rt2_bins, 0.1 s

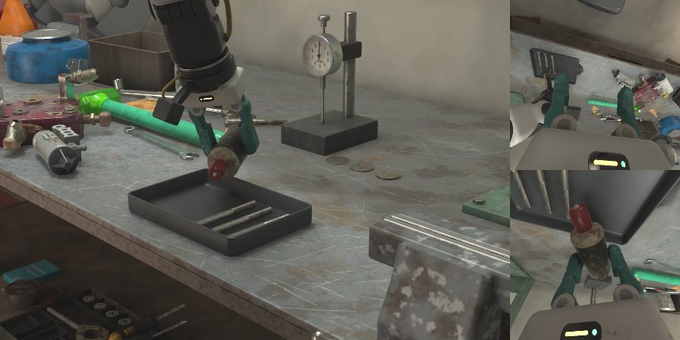R 592 -78 71, 32 0 -95, -48 86 -16, 36. L 402 23 278, 0 0 -100, 0 100 0, 72. Camera -29 -799 373, 64 69 -33, 73 -68 -2

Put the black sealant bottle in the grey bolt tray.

0 123 129 128 131 130 115 160 128 128 128 128 128 128 0
